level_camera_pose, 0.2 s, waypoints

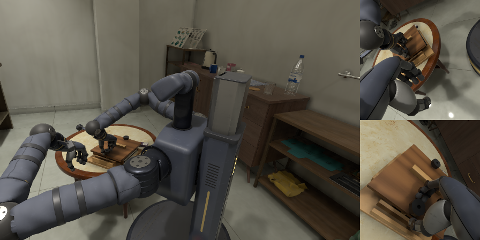R -359 649 947, 1 100 0, 28 0 96, 41, tips 15 19 124, 24 76 125, 6 74 125, -10 42 59, -22 41 54. L -388 553 687, 0 100 0, -36 0 -93, 36, tips 15 -21 124, 21 -72 126, 4 -72 126, -12 -73 122, -28 -75 109. Base. Camera 1199, 4 41 91, 100 -9 0
R410662487501600500528500596041t500500500i500500500m500500500r500500500l500500500 L403638422500600500464500407036t500500500i500500500m500500500r500500500l500500500 B500500500

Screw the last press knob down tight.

R410662487501600500482501598042i500499500m500501500r500499505l500499504 Li500499500r500501500
